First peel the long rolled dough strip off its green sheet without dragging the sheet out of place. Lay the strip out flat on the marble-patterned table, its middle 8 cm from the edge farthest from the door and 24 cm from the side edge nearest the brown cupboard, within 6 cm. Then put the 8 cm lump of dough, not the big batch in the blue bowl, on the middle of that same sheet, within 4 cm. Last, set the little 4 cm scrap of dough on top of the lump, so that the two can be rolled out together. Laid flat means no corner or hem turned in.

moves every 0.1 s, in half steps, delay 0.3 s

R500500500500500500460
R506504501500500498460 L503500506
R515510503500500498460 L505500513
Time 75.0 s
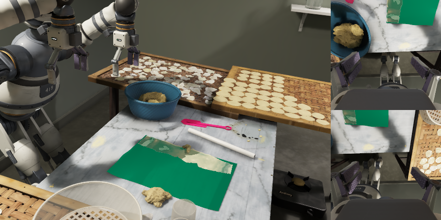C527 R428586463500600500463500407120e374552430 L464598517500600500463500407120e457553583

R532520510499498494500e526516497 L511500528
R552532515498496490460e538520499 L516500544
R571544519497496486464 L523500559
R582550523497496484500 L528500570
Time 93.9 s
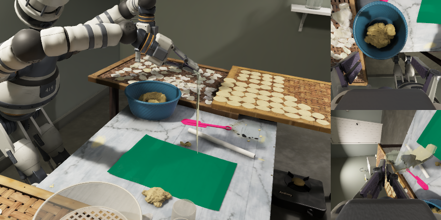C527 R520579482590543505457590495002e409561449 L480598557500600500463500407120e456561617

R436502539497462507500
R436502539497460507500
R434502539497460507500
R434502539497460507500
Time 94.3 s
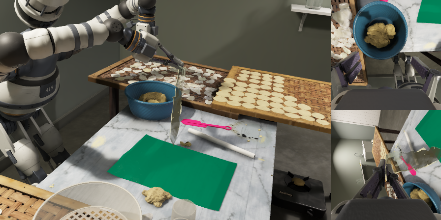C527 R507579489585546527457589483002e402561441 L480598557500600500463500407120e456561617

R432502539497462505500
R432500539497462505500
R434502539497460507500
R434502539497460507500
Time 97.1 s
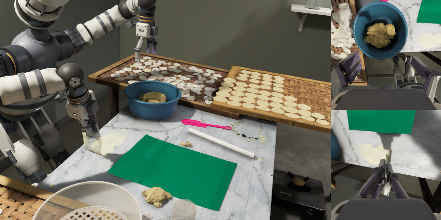C527 R442634463511595530468532411002e375586416 L480598557500600500463500407120e456561617

R488558468473500507500
R492550477479500506500
R496540489487500505500
R500532498493500503500
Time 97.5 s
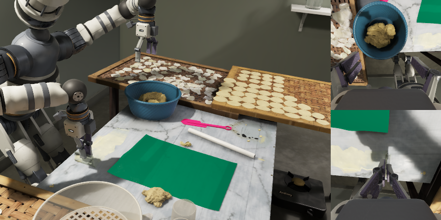C527 R439649453503600509466510406002e377589417 L480598557500600500463500407120e456561617

R501520504
R501512504498500500510
R500508502500500500506
R500508502502500500512
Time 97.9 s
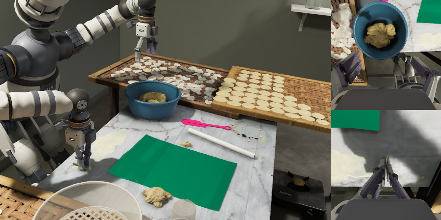C527 R438657451500600500466500406002e380590417 L480598557500600500463500407120e456561617

R500508500
R499508496500500500519
R497506494
R496506491500500500526
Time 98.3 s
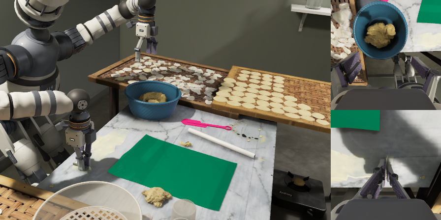C527 R438657451500600500466500406002e380590417 L480598557500600500463500407120e456561617

R496506489
R496506489500500500526
R497508493
R497508493500500502508
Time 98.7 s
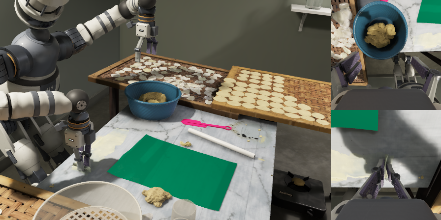C527 R438657449500600500466500406017e379590417 L480598557500600500463500407120e456561617

R497508493
R497508493500500500506
R496508491
R496506491500500500507
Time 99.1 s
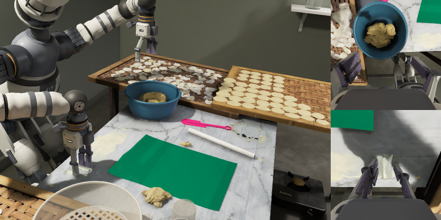C527 R437657448500600500466500406042e378590417 L480598557500600500463500407120e456561617

R496508491
R497506493500500502506
R497506493
R497506493
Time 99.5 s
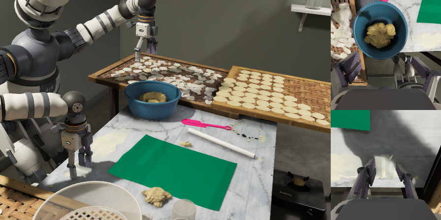C527 R436657446501600500466501406054e376591416 L480598557500600500463500407120e456561617

R497506493498500500500
R497508493
R497508494498500500497
R497508494500500500508
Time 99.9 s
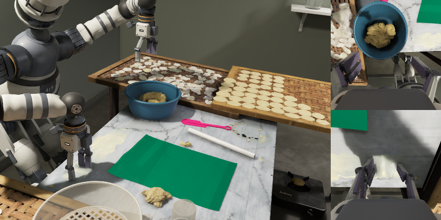C527 R436657445500600501466501406060e375591416 L480598557500600500463500407120e456561617

hold
hold
R500508498498500502490
R500508500498500502510
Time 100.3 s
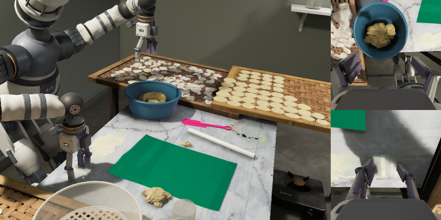C527 R436657444501600501466501406060e375591416 L480598557500600500463500407120e456561617

hold
hold
R498508498498500500506
hold
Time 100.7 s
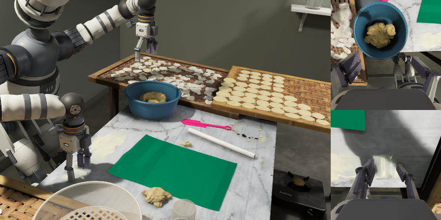C527 R436657444500600501466501406058e375591416 L480598557500600500463500407120e456561617

hold
hold
hold
hold
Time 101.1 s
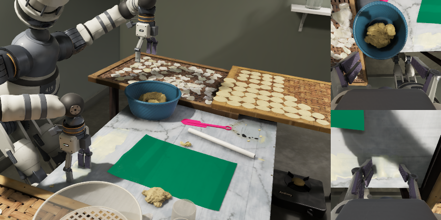C527 R436658444500600500466500406069e375591416 L480598557500600500463500407120e456561617

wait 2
R500502498
R502494498
R509478496500502498497
R521458494499504496500
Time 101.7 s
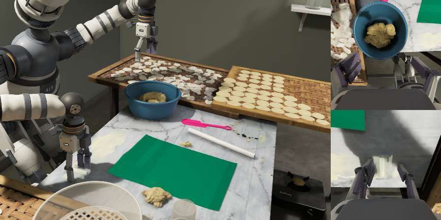C527 R436657444500600500466500406061e375591416 L480598557500600500463500407120e456561617

R538448487499506492500
R555450479498508488528
R573460476497510486500
R584472472497510486500
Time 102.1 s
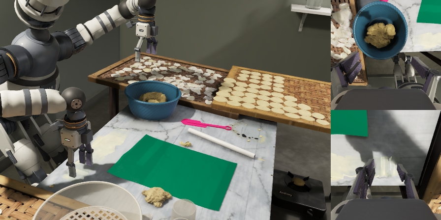C527 R439651443502600500464500407058e375589416 L480598557500600500463500407120e456561617

R592482468497510484500
R596490468495512483500
R598492467494512481500
R598494469494512481500
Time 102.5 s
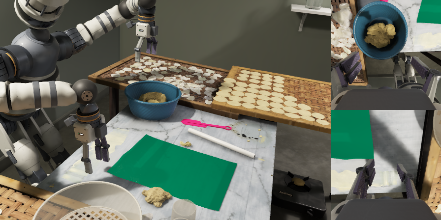C527 R454644437511599498458503409059e382586419 L480598557500600500463500407120e456561617

R600492467496512480500
R596494470496512480500
R588494471495512483500
R577494475495510485500
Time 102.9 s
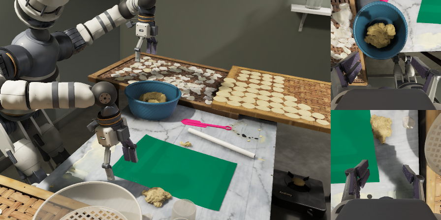C527 R474642431522597494451505413086e393585424 L480598557500600500463500407120e456561617

R555496481496506489500
R534498487496504491500
R517500493
hold
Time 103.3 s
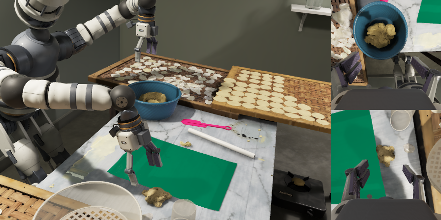C527 R491640425531595490445509417086e405587433 L480598557500600500463500407120e456561617

hold
hold
R504508497
R509520496
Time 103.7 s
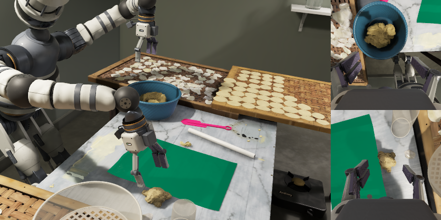C527 R495640424533594489444510418086e408587435 L480598557500600500463500407120e456561617

R515536491
R518546488
R519550490
R515548493
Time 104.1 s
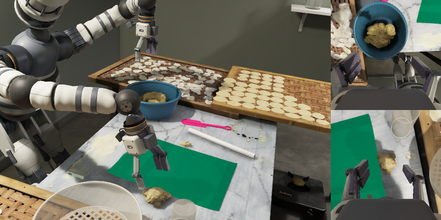C527 R496643423533594488444510418086e409588436 L480598557500600500463500407120e456561617

R509540496
R502532498
R500520500
R500514500500500500484
